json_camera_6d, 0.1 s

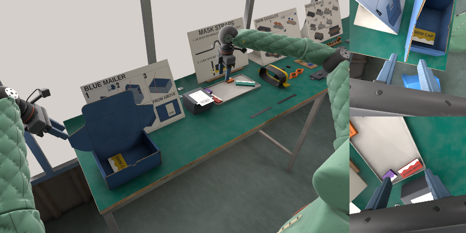R 254 -214 1217, 4 77 64, 29 60 -74, 63. L -390 54 821, 47 46 75, 54 53 -66, 40. Base. Camera 782, -4 -76 -64
{"right": {"position": [0.254, -0.214, 1.217], "rotation": [0.955, -0.218, 0.201, 0.294, 0.604, -0.741], "gripper": 0.063}, "left": {"position": [-0.390, 0.054, 0.821], "rotation": [0.702, -0.712, 0.000, 0.536, 0.530, -0.657], "gripper": 0.040}, "base": [0.000, 0.000, 0.000]}

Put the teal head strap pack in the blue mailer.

{"right": {"position": [0.291, -0.235, 1.255], "rotation": [0.989, -0.124, 0.078, 0.140, 0.632, -0.763], "gripper": 0.063}, "left": {"position": [-0.390, 0.054, 0.821], "rotation": [0.702, -0.712, 0.000, 0.536, 0.529, -0.658], "gripper": 0.040}, "base": [0.000, 0.000, 0.000]}
